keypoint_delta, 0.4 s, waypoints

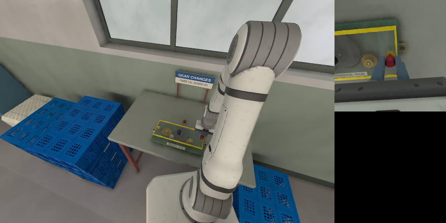R 215 665 396, 0 100 0, 95 0 -32, 21. Base. Camera 753, 0 74 67, 100 0 0

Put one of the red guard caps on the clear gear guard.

R501504501520499493481499506 B500500500
